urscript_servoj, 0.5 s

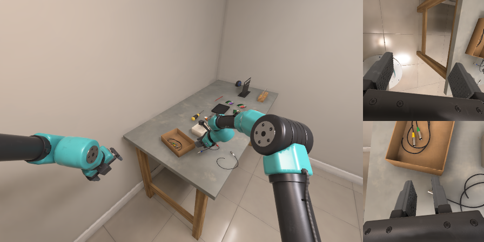R joints -17 58 74 34 33 95, 741 72 98, 21 68 -71, 96 -29 1, 28. L joints 29 -7 136 147 -16 55, 370 391 240, 45 13 -88, 79 -52 33, 94. Camera 56 20 719, 80 19 -56, 23 -97 0
servoj([-0.3039, 1.0115, 1.2865, 0.6006, 0.5847, 1.6581]) # right
rq_move(179) # right
servoj([0.5079, -0.1293, 2.3777, 2.5692, -0.2850, 0.9639]) # left
rq_move(0) # left

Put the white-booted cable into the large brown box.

servoj([-0.1444, 0.8826, 1.4722, 0.6348, 0.6865, 1.3953]) # right
servoj([0.5067, -0.1295, 2.3768, 2.5651, -0.2867, 0.9686]) # left
